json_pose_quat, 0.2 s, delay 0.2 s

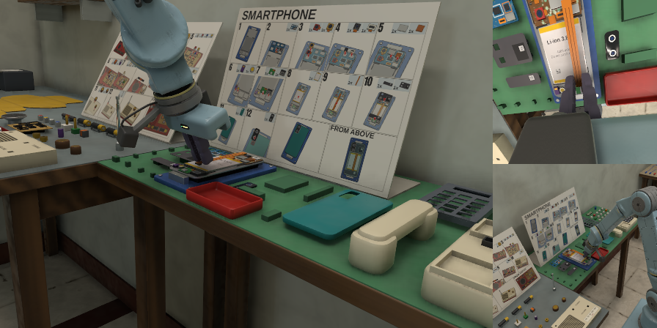R 522 -101 49, 42 0 -91, 0 -100 0, 10. Camera 104 -597 222, 70 66 -28, 69 -72 4
{"arm": {"position": [0.522, -0.101, 0.049], "rotation": [0.002, -0.976, 0.000, -0.217], "gripper": 0.010}}

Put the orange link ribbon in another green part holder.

{"arm": {"position": [0.545, -0.176, 0.050], "rotation": [0.003, -0.976, 0.001, -0.217], "gripper": 0.007}}
